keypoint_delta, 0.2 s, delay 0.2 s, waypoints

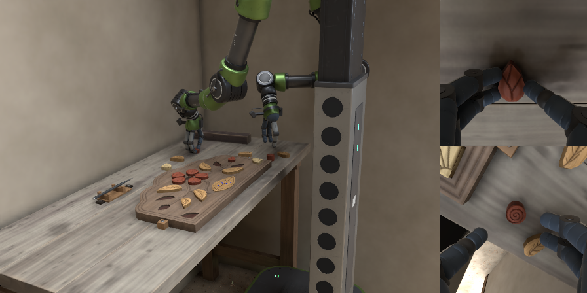R 186 488 1651, 0 100 0, -22 0 97, 55, tips 0 -37 145, 12 36 147, -12 35 147. L -125 552 1789, 0 100 1, 54 -1 84, 22, tips 0 19 144, 12 -20 146, -12 -19 146. Base. Camera 560, -1 29 96, 100 3 0

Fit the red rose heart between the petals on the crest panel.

R500500499501500496500499505t500500500i500501500m500500500 L499467495493501489509501513t500495498i500506498m500504499 B500500500
